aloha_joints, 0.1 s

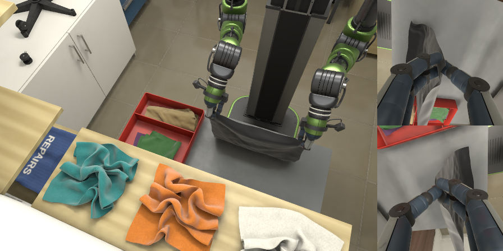R joints -13 -5 126 -15 -79 -160, 479 -163 303, 8 0 -100, -98 16 -8, 0, tips 0 -6 146, 12 3 148, -12 4 148. L joints -14 -6 124 -15 -76 -160, 480 157 290, 8 0 -100, 99 15 8, 0, tips 0 4 146, 12 -5 148, -12 -5 148. Torso joints 812. Base. Camera 975 12 1183, -42 -24 -88, -37 92 -8
[-0.237, -0.099, 2.169, -0.268, -1.335, -2.788, 0.00, 0.000, 0.004, 0.146, 0.012, -0.005, 0.148, -0.012, -0.005, 0.148, -0.221, -0.090, 2.199, -0.262, -1.371, -2.800, 0.00, 0.000, -0.006, 0.146, 0.012, 0.003, 0.148, -0.012, 0.004, 0.148, 0.812, 0.000, 0.000, 0.000]

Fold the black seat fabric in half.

[-0.229, -0.079, 2.130, -0.275, -1.278, -2.783, 0.00, 0.000, -0.008, 0.141, 0.012, 0.006, 0.143, -0.012, 0.005, 0.143, -0.214, -0.071, 2.160, -0.265, -1.314, -2.794, 0.00, 0.000, 0.005, 0.141, 0.012, -0.006, 0.143, -0.012, -0.007, 0.143, 0.812, 0.000, 0.000, 0.000]
